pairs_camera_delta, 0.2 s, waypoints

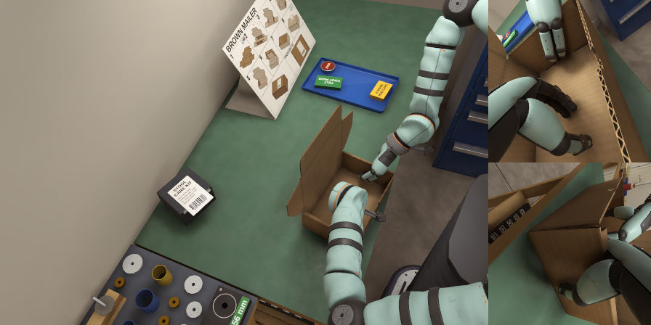R 353 26 1130, -26 24 94, -59 73 -35, 4, tips 10 37 103, 18 53 103, 3 54 102. L 284 134 1072, 12 67 73, -19 74 -65, 35, tips 13 -15 105, 18 -63 105, 4 -63 105. Base. Camera 996, -13 -58 -81

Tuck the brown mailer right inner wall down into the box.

R: position x=-1 y=+6 z=+6 rotation rx=+0.1 ry=-1.2 rz=+0.2 grip=-4 thumb thumb_x=+5 thumb_y=+23 thumb_z=-12 index index_x=-1 index_y=-6 index_z=-2 middle middle_x=+0 middle_y=-1 middle_z=+0 | L: position x=+1 y=+7 z=+6 rotation rx=-1.1 ry=-0.2 rz=+0.5 grip=+3 thumb thumb_x=+0 thumb_y=+0 thumb_z=+0 index index_x=+0 index_y=-6 index_z=+2 middle middle_x=+0 middle_y=+1 middle_z=+0 | base forward=+0 left=+0 turn_left=+0.0
